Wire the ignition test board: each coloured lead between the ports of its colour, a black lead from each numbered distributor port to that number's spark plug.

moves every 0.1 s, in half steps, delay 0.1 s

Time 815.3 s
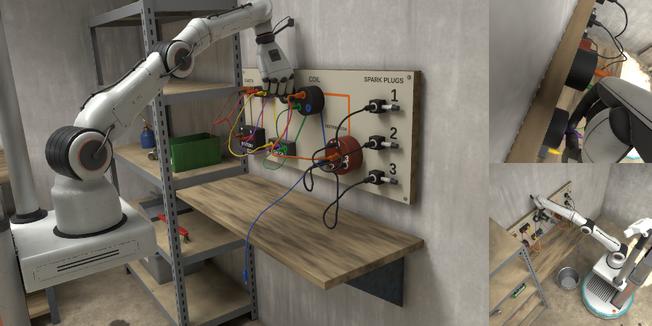C515 R527543640496585553536550421000t520552654i526579658m509564589r486561579l469560572e450504554

Rt499498500i499502500
Rt500494500i499507500m500499503r500499502l500499502
Rt502489501i498513499m500499508
R491500493t503488502i498516498m500499508r500497509l500498506
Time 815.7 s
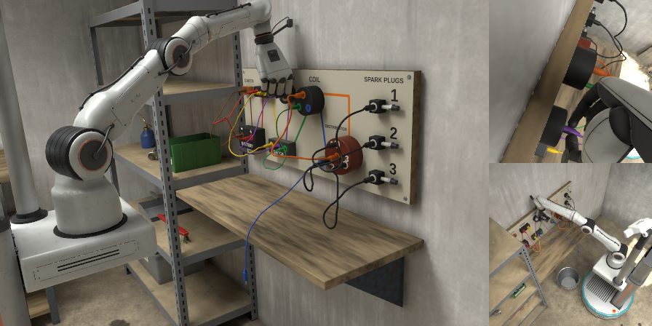C515 R526543641495585552536550421004t519548654i525584658m509563590r486561580l468559573e449502553

R491498489t503493500i499508498m499500509r500498505l502497509
R490498487t503498500i500501500m499500508r500498510
R486498486m500499507r500499507l501500504
R478494481i500498500m500500503r500499506l500500503
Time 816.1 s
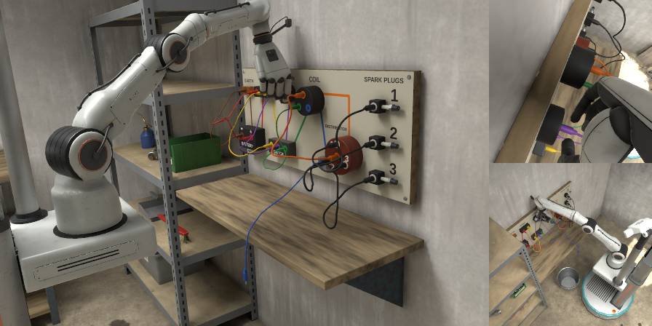C515 R525543640495585552536550421018t523539655i524595657m509563602r486558589l470556582e447499552

R469492476m500500502
R458488466502504502500m500500502r500500501
R449488461503506504500l501500501
R440488450505512509500
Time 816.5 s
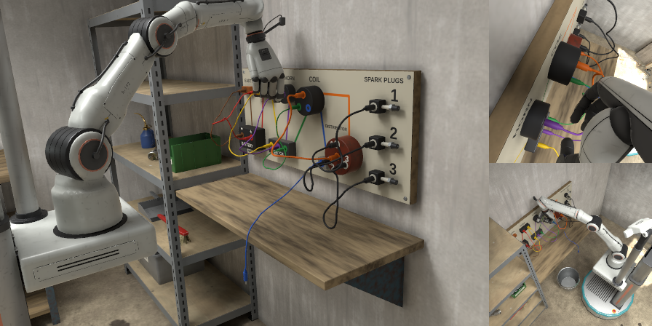C515 R518541635495584554534552422017t524540655i524594656m509562605r486557593l469556584e441488545

R433490443506518515500
R430490436508524519500
R428492434509528521500
R430500432509528523500
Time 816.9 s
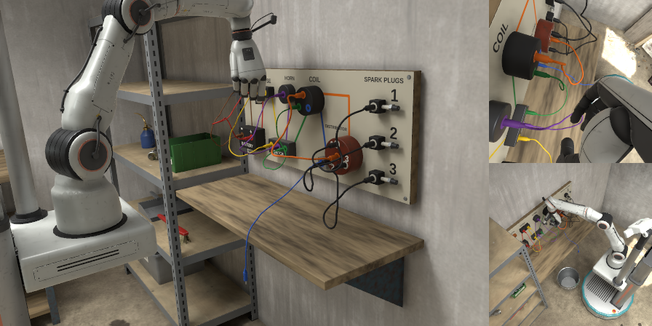C515 R503539623495580560516560421017t524540655i524594656m509562605r486557593l470556584e430475531

R435510429509528525500
R451528429511528524500
R461542428511528524500
R468556425511528524500
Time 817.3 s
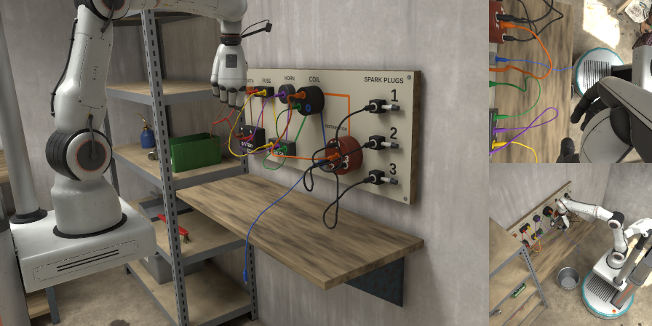C515 R491543609497573568489567427017t524540655i524594656m509562605r486557593l470556584e420467517

R474560424509526523500
R474564422509528523500
R476564424509528523500
R476564426511528522500
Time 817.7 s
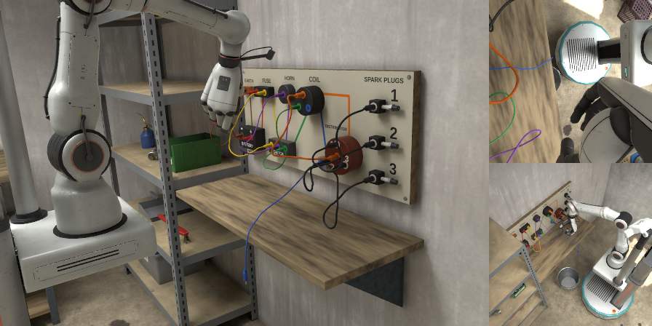C515 R485556594500567574463569438017t524540655i524594656m509562605r486557593l470556584e414464507

R477566428511528522500
R481568431509526521500
R487574434509526523500
R494578437509528523500
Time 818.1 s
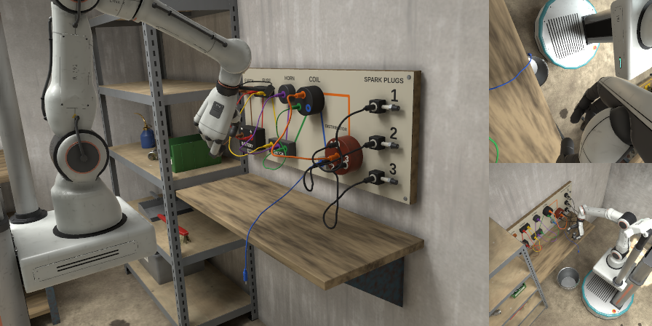C515 R482570580506561579440566454017t524540655i524594656m509562605r486557593l470556584e410463502

R498582439511530522500
R498582441511528520500
R500582443510528519500
R500582443509528521500
